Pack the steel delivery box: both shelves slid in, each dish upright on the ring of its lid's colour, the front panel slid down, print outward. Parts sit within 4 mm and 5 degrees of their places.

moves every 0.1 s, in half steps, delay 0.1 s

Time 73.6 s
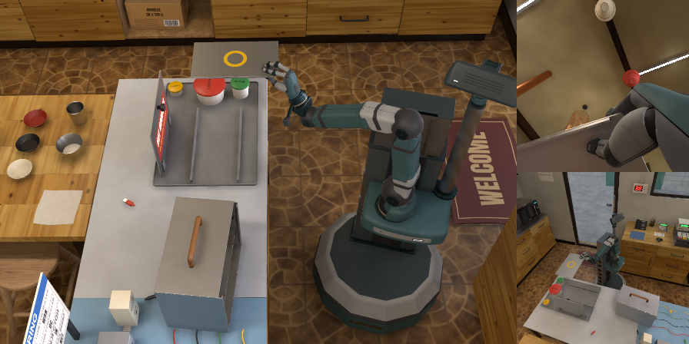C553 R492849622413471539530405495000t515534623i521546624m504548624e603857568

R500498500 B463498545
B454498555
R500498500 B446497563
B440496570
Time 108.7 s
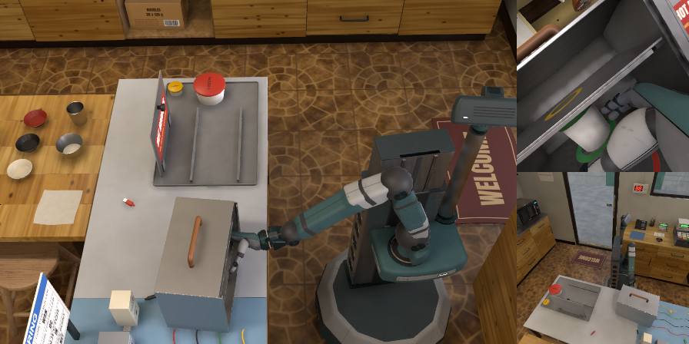C553 R455910478434515426425500566092t515494624i521600625m504600625e586862513

R497500495500500500500
hold
hold
hold
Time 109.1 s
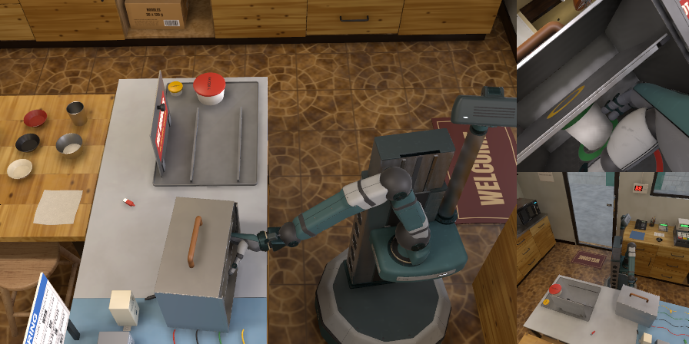C553 R455910477435515426425500566092t515494624i521600625m504600625e586862512

Ri499500500
R501500497500500500500
R500500496
R500500496
Ri501500500
Ri501499500
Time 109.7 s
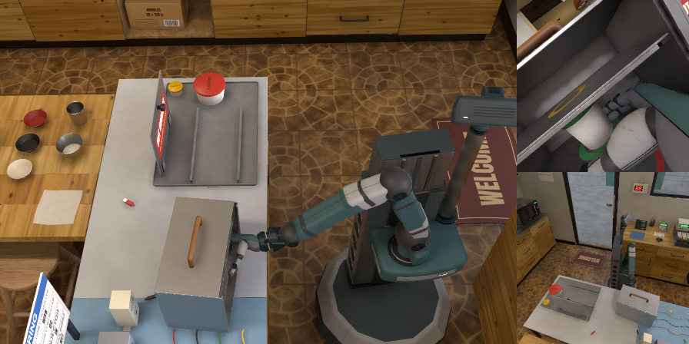C553 R455910477435515426425500566092t515494624i521601625m504600625e586862512

R499500498
hold
Rt500494498i500505499m500506500
R506498508
R514498515502502499500t500495499i500505499
R530498512
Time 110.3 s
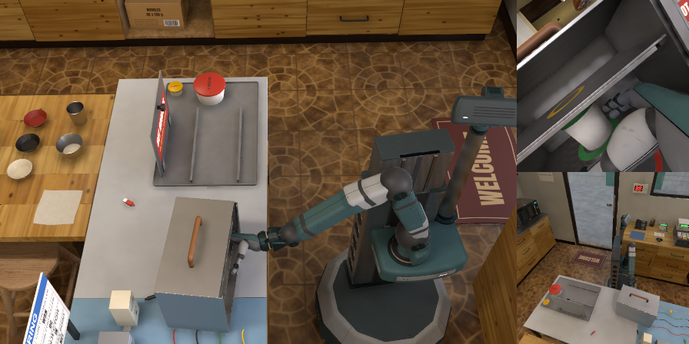C553 R456910478434515426425500566096t515488623i521606624m504606625e587861513

R548498504500498500500i499500500
R566498495i500499500
R579500494500496500500
R589502502
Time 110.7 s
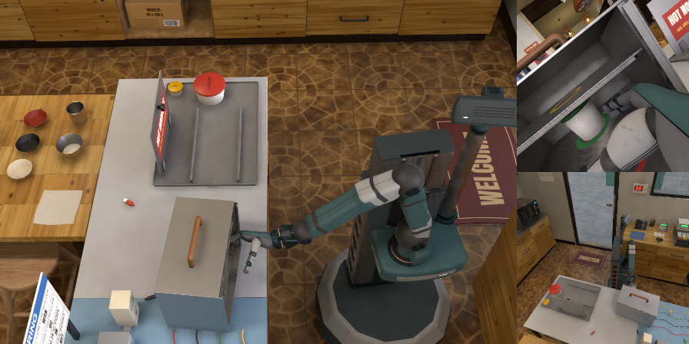C553 R469910478436515425424500565096t515487623i521605624m504606625e598858515

R595500519502500499500
R581496550503506496500
R562494579502514495500
R539496597502520495500
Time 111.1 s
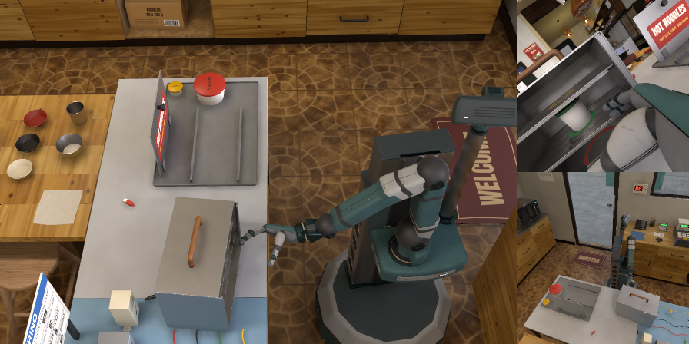C553 R486909489432517429428500569096t515487623i521606624m504606625e617857518

R519496604502524495500
R495498606500524496500
R476500609499526498500
R457500605499524498500
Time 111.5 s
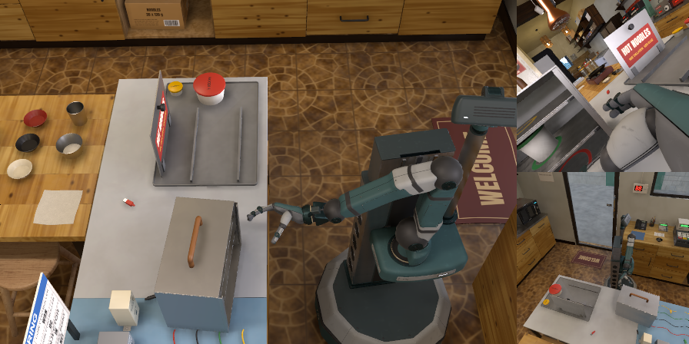C553 R486909510422519441440502580096t515487623i521606624m504606625e621857518

R443500600499522498500
R428500592499518498500
R418500583499516498500
R409500574500512500500
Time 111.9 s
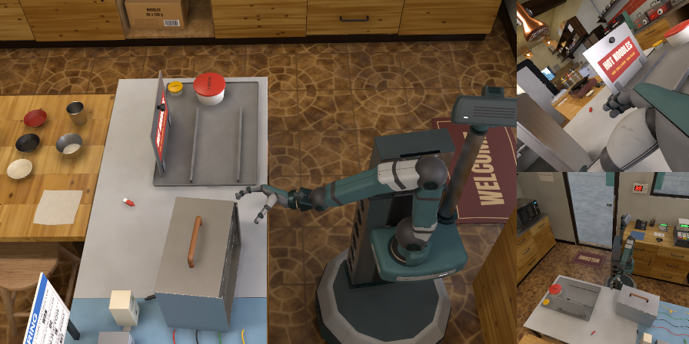C553 R471909529415520451451503587096t515487623i521606624m504606625e607857519

R405498565500510500500
R400498561503508501500
R402500555504506500500
R411500551504506503500
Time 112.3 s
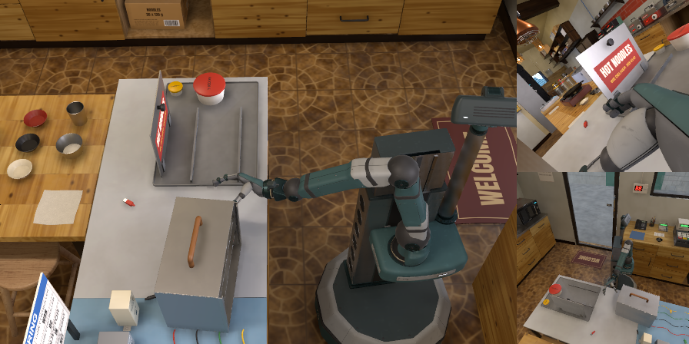C553 R451909540413521456455502589096t515487623i521606624m504606625e588861523

R428500543504504503500
R456500530
R485500516
hold
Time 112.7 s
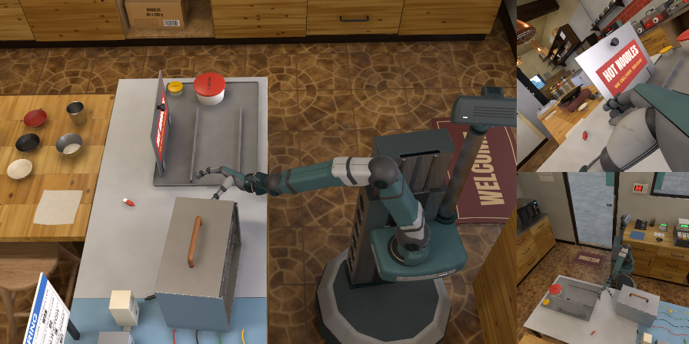C553 R441909546412521458457500590096t515487623i521606624m504606625e579865525

hold
hold
hold
R498500501500500500500
R499500503
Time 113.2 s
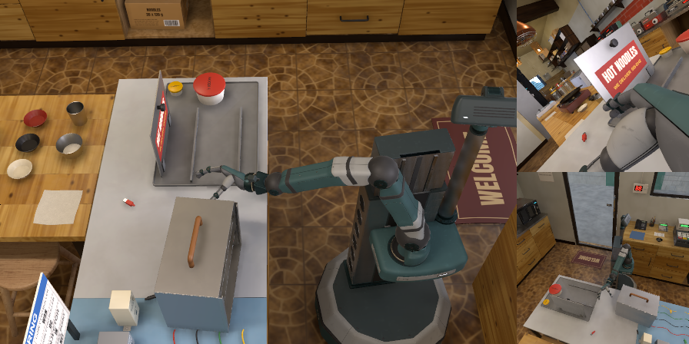C553 R441909546412521458457500590096t515487623i521606624m504606625e578865525

hold
R500498500
hold
hold
